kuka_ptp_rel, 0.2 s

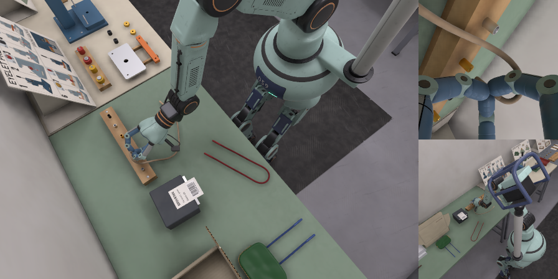R joints 8 44 116 -4 -48 -1, 617 -83 70, 87 -8 -49, 49 1 87, 1, tips 0 -7 129, 9 3 132, -8 3 132. Torso joints 276. Base. Camera 602 326 856, -24 -33 -91, -76 65 -4

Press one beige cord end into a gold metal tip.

PTP_REL {A1 -0.26, A2 0.58, A3 -0.22, A4 0.16, A5 -0.56, A6 1.98}
GRIP(4.2)
